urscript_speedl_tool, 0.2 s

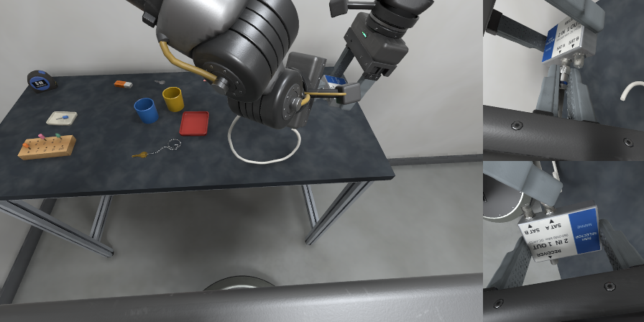R 202 300 381, -22 98 -2, -6 1 100, 74. L 148 292 371, 57 49 66, -18 86 -48, 10. Camera 1343, 0 82 57, 100 0 0

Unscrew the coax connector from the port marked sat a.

speedl(in_tool([0.000, 0.000, 0.000, 0.00, 0.00, 0.00]), a=5) # right
rq_move(105) # right
speedl(in_tool([-0.002, -0.002, 0.004, -1.18, 0.01, -1.14]), a=5) # left
rq_move(255) # left
